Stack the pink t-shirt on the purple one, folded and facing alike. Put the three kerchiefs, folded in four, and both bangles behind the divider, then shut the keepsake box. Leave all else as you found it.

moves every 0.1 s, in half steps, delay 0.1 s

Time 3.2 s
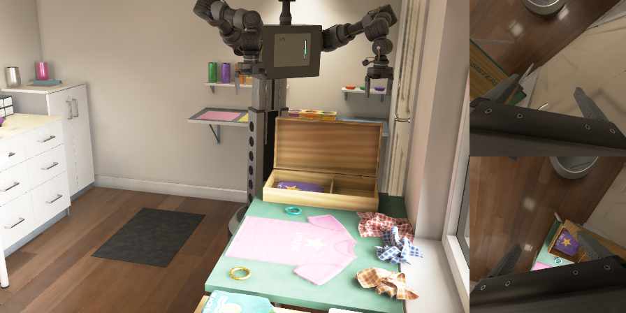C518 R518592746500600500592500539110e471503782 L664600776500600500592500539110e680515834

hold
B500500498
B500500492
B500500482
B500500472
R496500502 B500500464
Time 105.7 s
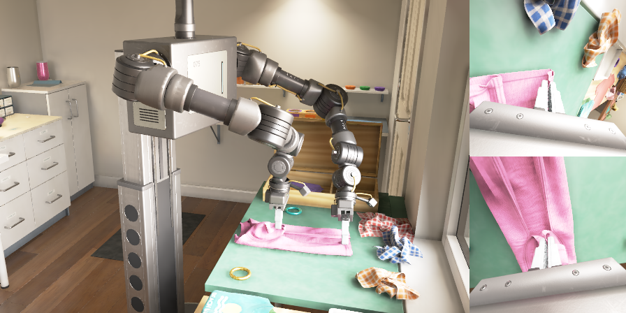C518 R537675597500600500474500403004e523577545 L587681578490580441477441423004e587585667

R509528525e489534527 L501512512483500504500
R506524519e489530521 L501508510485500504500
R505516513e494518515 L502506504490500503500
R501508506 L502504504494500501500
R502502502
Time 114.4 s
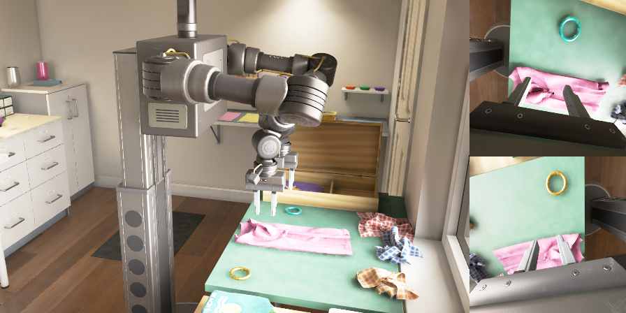C518 R522650568502600503403501524036e539555514 L539654626499600499597500474071e577558666

R470520496504502496500 L481546441496500500500
R470520496505502495500 L481546441
R470522496507502495500 L480544443496500500500e477538453
R474522497 L482542450e479534459
R476522499502500496500 L487540460e481532470
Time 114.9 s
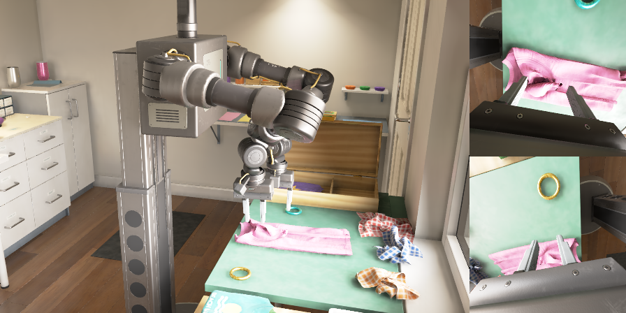C518 R514656566507599508403504526036e535565510 L534667609499600496597500474078e571571651

R479520504 L491538477498500502500e486528484
R483520506500500496500 L497534492e490526497
R485520508 L500532498
R485522506 L500532498
R485522506500500498500 L500532498
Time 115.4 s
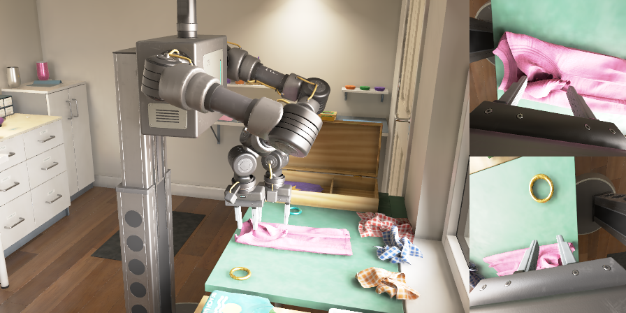C518 R510661567509599508404507526036e535571512 L532676605498600495597500474078e568577649

R485522506 L498532498
R485520508498502498500 L500532500
R485518506 L500530500
R489514505500500498500 L500522500
R496508504 L498512500
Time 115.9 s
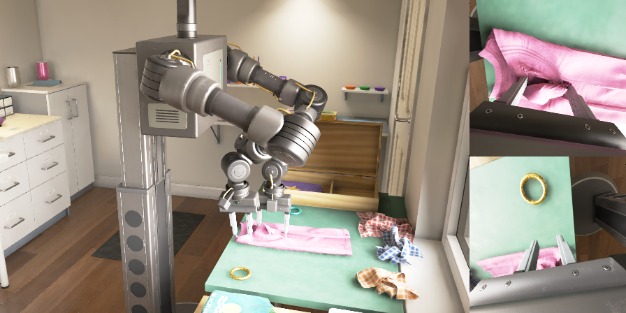C518 R506667569511599508404508526036e534579516 L532684604498600495597501474078e565584650

R498504500
hold
hold
hold
L500498500
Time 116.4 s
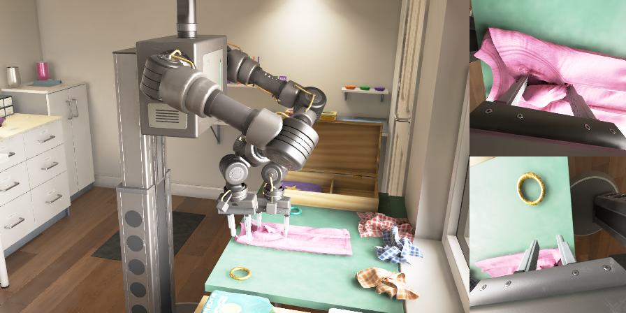C518 R505668569511599508404509526036e534580516 L532685604498600495597500474078e565584650

R500500502 L500494500
R500502504 L500482500
R499506508 L500472502
R497508510498500500500 L500460504
R496508514 L497456506500500498500e511466495
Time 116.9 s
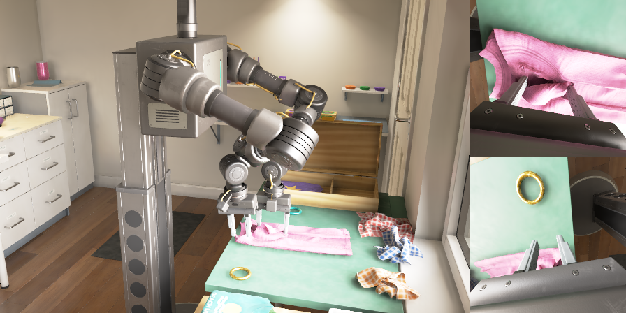C518 R505668570511599508404509526036e534581517 L532682604498600495597500474078e566582650

R498510520 L493460511e510468497
R499512526 L484470518498500498500e508480503
R500514536 L472484529496498498500
R501512544 L465498538496498498500
R502514551e516510566 L458506545496500496500
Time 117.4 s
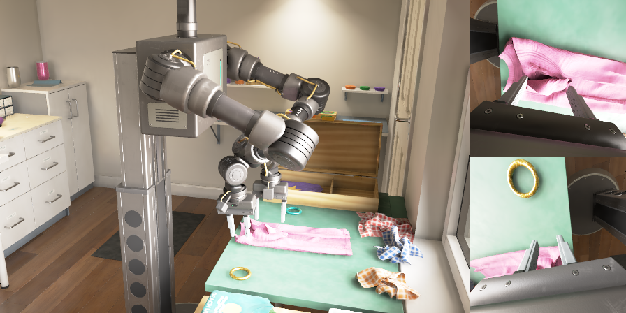C518 R505671575511599507404509526036e536584525 L529674608500600494597498474078e568577650

R504514553 L458508547495500495500
R502514551 L456508545495500495500
R502514551 L456510545496500496500
R501512544 L463508540496500496500
R502510536 L470506533
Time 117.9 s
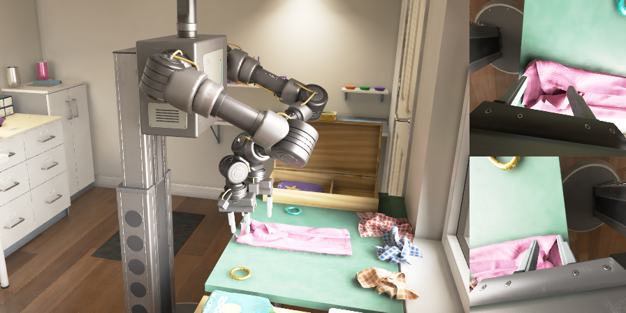C518 R505675588511599507404509526036e538587541 L518675620504599489597493475078e567583653

R501506522 L482504520498500498500
R501504512 L489504511
L496502504
hold
hold
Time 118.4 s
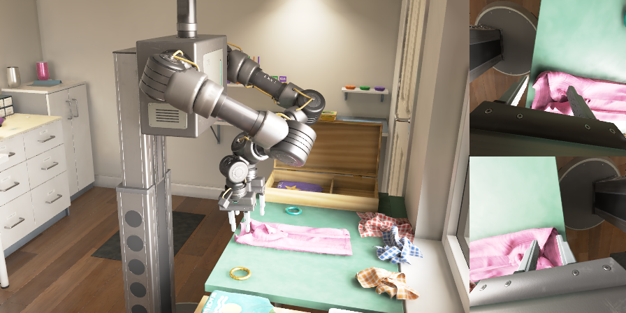C518 R506676594511599507404509526036e538589546 L514677625506599488596491475078e565587653

hold
R500502500500500500506 L500502500500500500464
R500506500 L498506500
R500510500 L498510502
R500514500 L498514502
R500518500 L498516502e497510508
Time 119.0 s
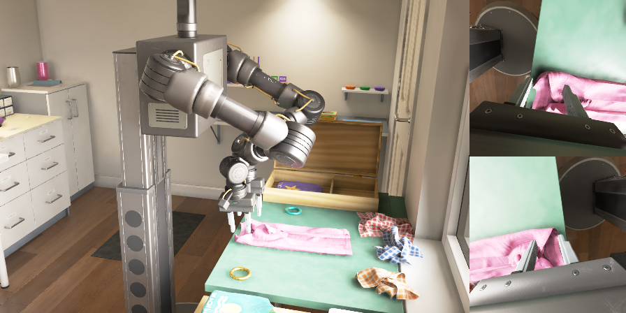C518 R506678594511599507404509526042e537590545 L513678625506599488596491475046e564589654

R500520500 L498520502e497514510
R500522500502500500500 L498522500e498520518
R498524500 L500526500e493532529
R500526500 L500526500e492532533
R500526500 L500526500e492532533
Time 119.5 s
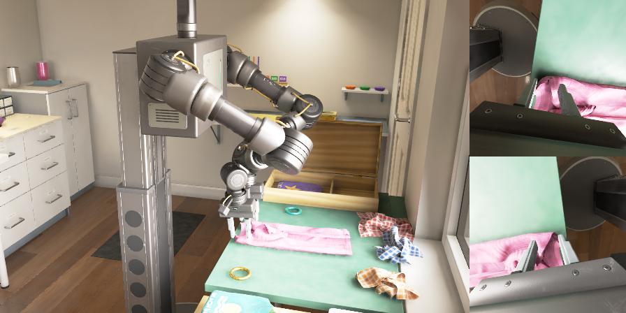C518 R506683594511599508404509526042e535594542 L513683625506599488596491475042e563593657

R500520500 L498520502e493522523
R500512500e487518488 L498512500e496512514
R500506500 L500506500e499504506
Le502502502
hold
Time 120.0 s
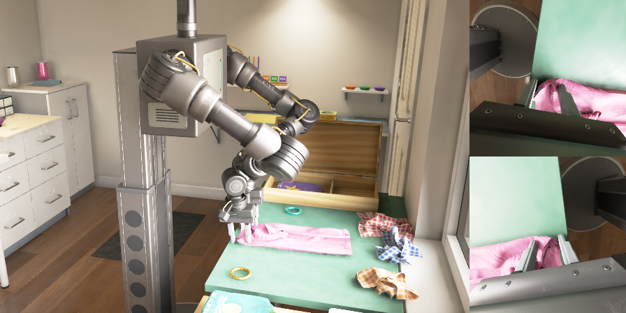C518 R506687594511599508404509526042e532597539 L513687625506599488596491475042e562597662

L500504500498500500500
hold
hold
hold
R500504500500500500497 L502504498500500500497
R502504500
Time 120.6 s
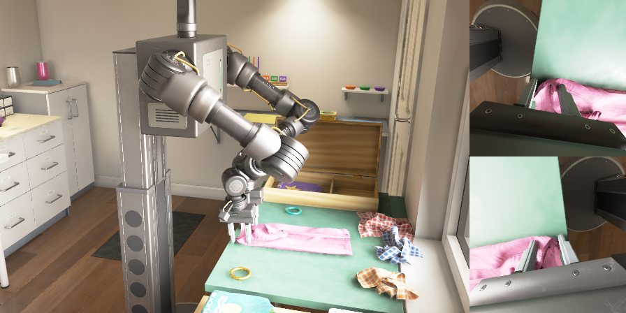C518 R506687594511599508404508526042e532597539 L513687625505599487596492475042e562597662

R502504498 L504504498
R504504498500500500497 L506504499
R506504499 L506504497500500498497
R506504497498500498497 L508504497
R508504497 L508504497500500498497
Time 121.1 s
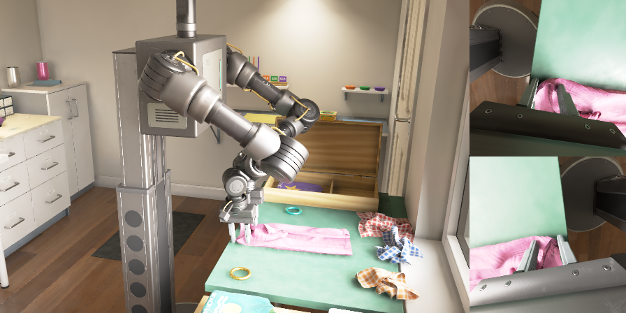C518 R506687594510599508404508526035e533597539 L513687625505599488596492475038e562597662

R506504499500500500497 L508504497
R508504497500500500500 L506504497498500500497
R508504497500500500497 L508504497
L508504499500500500497
R506504499500500500497 L506504499
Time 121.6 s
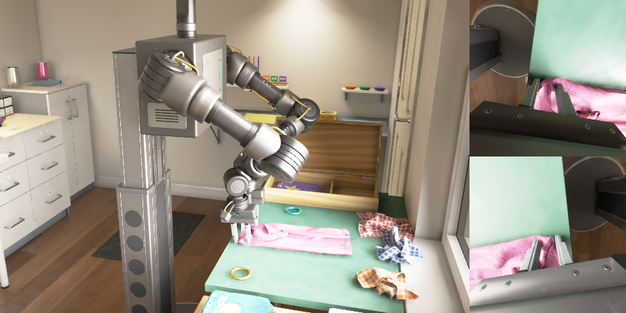C518 R507687593511599508404508526030e533597538 L514687624505599487596492475032e563597663

L504504498500500500497
R504504498500500500497 L504504498
R504504498 L504504498500500500497
R504504498500500500497 L506504499
R504504498 L504504498500500500497
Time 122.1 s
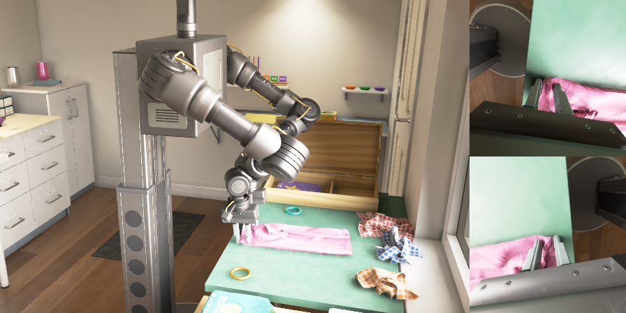C518 R508687593511599508404509526022e533596538 L515687624506599487596491475024e563596663

R504504498500500500497
R506504499 L504504500500500500497
R504504498500500500497
R504504498 L504504500500500502497
R504504498500500502497 L504504500
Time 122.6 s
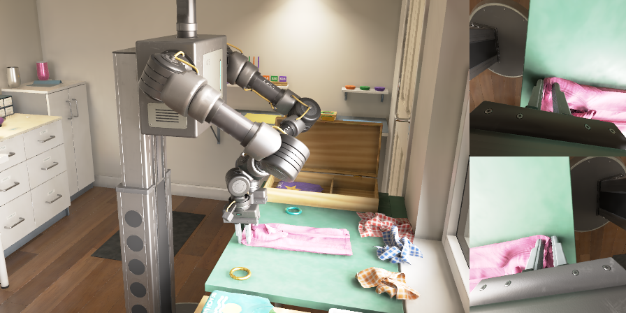C518 R509687593511599508404509526017e533596538 L516687624506599487596490475018e563596663

L502504500500500502497
R502504498500500500497 L502504500
R502504498 L500504500502500500497
R502504500500502500497
L500506500500500500497
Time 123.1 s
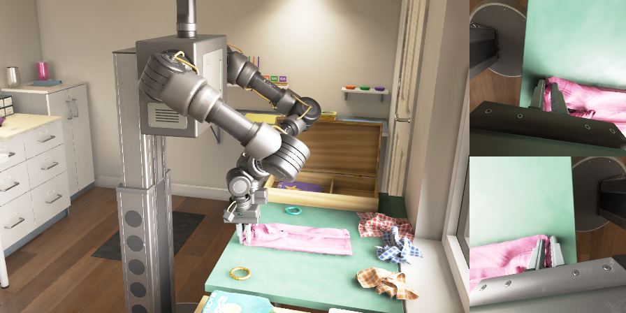C518 R509687593511599508404509526012e533596537 L517687624506599488596491474013e563596663

R500504500500500502497
hold
hold
hold
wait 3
R500502500502500500497 L500502500500500502496
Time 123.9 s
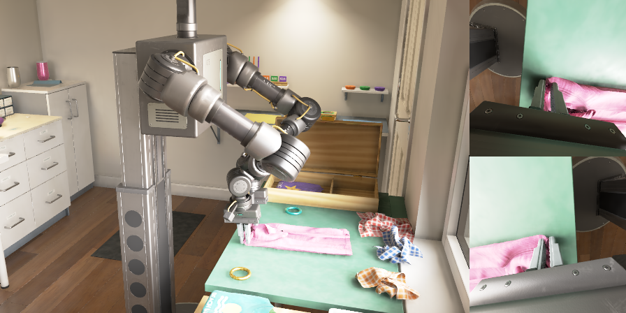C518 R509687593511599507404509526009e533596537 L517687624506599487596491474012e563596664

R502500500 L502500500
R504490498 L504490500500500500504
R504480498 L504480500500500500504
R506470499500502500497 L504470498500500500504
R506464499 L506464497502500500504
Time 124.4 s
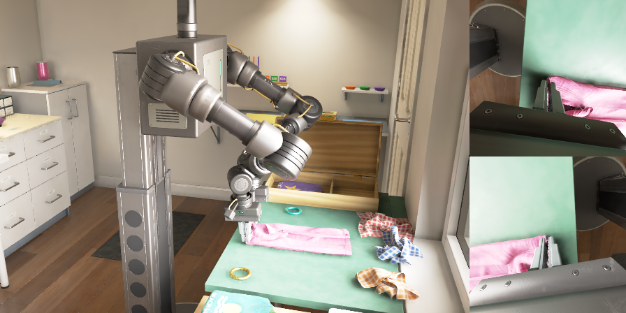C518 R510684592511599508404508526005e534594537 L518684624506599487596491474004e564594663

R508462499 L506462497
R510462497500500500504 L508462499
R510462497 L510462497
R514460498500498502500 L514462498500500502500e517460494
R521460496500498504500 L521462496500500504500
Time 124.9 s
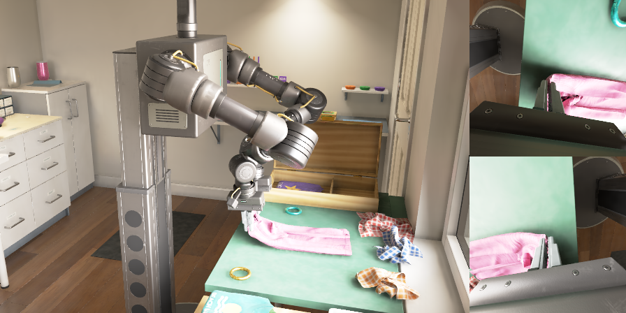C518 R513673592511599508404508526005e539585538 L520673623505599488596492474004e568585659

R527460493502500504500 L527462495502500504500
R533462492501500506500 L531460492501500506500
R535462492501500506500 L533460490501500506500
R535462492501500506500e509452473 L535460492501500506500
R535462492501500506500e507452471 L537464492503500506500
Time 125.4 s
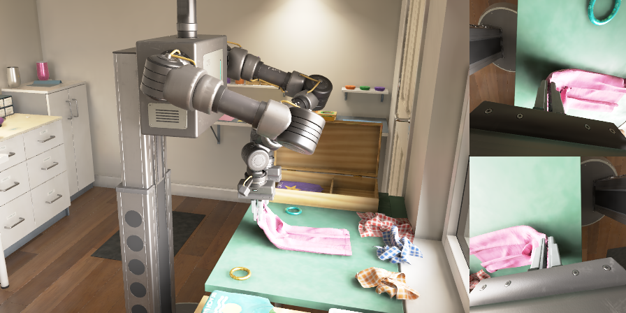C518 R521663590506599509403503526005e541574532 L528663621501599489597496474004e573573664

R541466491501500506500e504456468 L539468491503500508500
R546472489503500506500 L544472489501500508500
R550478488503500506500 L550476488501500506500
R554482486501500506500 L554482486501500506500
R556486486501500506500 L556486486501500506500
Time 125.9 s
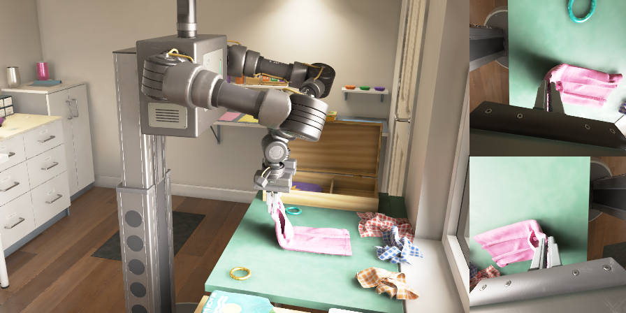C518 R531657588500599511403497526005e541566525 L538657619495599490597502474004e576566670

R556488486501500506500 L556488486501500506500
R556488488503500506500 L558488489501500506500e505478513
R556492486501500506500 L558490487501500506500e504478504
R558498485501500506500 L558498487501502506500
R558506487501498506500 L556506486501502506500
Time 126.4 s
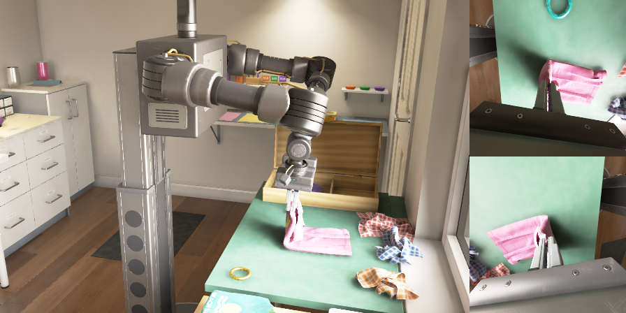C518 R546654584494599512404491526005e541562521 L553654615489599492596508474004e577560674

R556512486501500506500 L556512488501500506500
R556516488501500506500 L556516486503500506500
R554518486503500506500e508502519 L556518486503500506500
R554518486503500506500 L554518486501500506500
R552522486501500506500 L550522488501500506500
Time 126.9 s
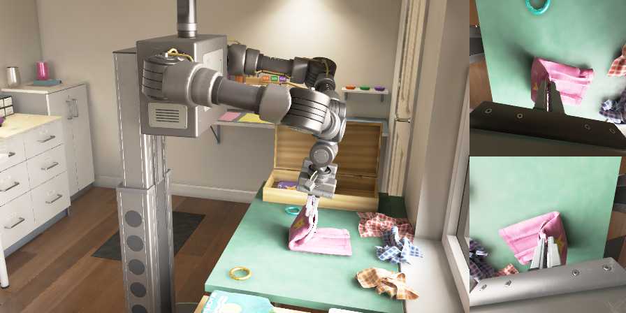C518 R562658580487598514404484525005e542562524 L569658612482598494595515473004e577561670

R545526491502500504500 L546526489501500506500
R543530491502500504500 L541530491502500504500
R539534491500500504500 L541532491
R537536490500500504500 L537536490502500502500
R537536492500500502500 L537536492502500504500
